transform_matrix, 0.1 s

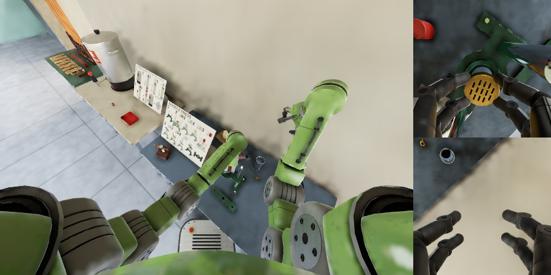R 508 -379 436, 43 -25 -87, 89 26 37, 56, tips 18 -36 147, 18 36 147, -18 36 147, -18 -36 147. L 429 -127 156, 0 0 -100, -99 14 0, 30, tips 19 22 146, 18 -24 146, -18 -23 146, -18 23 146. Base. Head 0 54. Camera 106 -2 890, 58 0 -81, 0 -100 0
right matrix: -0.132 0.893 0.430 0.508 0.933 0.259 -0.250 -0.379 -0.334 0.368 -0.868 0.436; gripper: 0.056; thumb: 0.018 -0.036 0.147; index: 0.018 0.036 0.147; middle: -0.018 0.036 0.147; ring: -0.018 -0.036 0.147
left matrix: -0.143 -0.990 -0.005 0.429 -0.990 0.143 0.002 -0.127 -0.001 0.005 -1.000 0.156; gripper: 0.030; thumb: 0.019 0.022 0.146; index: 0.018 -0.024 0.146; middle: -0.018 -0.023 0.146; ring: -0.018 0.023 0.146
base: 0.000 0.000 0.000
head: -0.001 0.950

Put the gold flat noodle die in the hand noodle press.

right matrix: -0.133 0.893 0.430 0.508 0.933 0.259 -0.250 -0.378 -0.335 0.368 -0.867 0.437; thumb: 0.018 -0.037 0.147
left matrix: -0.143 -0.990 0.002 0.428 -0.990 0.143 -0.003 -0.127 0.003 -0.002 -1.000 0.136; gripper: 0.015; thumb: 0.018 0.005 0.140; index: 0.020 0.001 0.136; middle: -0.016 0.002 0.136; ring: -0.016 -0.002 0.136
